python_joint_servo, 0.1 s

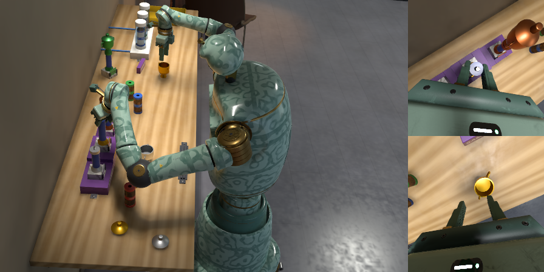R joints 118 96 -95 93 -134 123 -28, 380 -600 136, 0 0 -100, -31 -95 -1, 50. L joints 84 16 -54 98 99 -115 -119, 576 4 183, 35 -36 -86, -71 -71 0, 26. Torso joints 225. Base. Camera 289 1364 1259, -6 -77 -63, -100 0 9
right.servo_j([2.056, 1.681, -1.663, 1.623, -2.331, 2.147, -0.484])
right.gripper.move(0.050)
left.servo_j([1.468, 0.284, -0.940, 1.718, 1.728, -2.012, -2.083])
left.gripper.move(0.026)
torso.move(0.225)
base.move(0.000, 0.000, 0.000)

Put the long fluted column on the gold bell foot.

left.servo_j([1.470, 0.283, -0.940, 1.715, 1.729, -2.012, -2.084])
left.gripper.move(0.066)
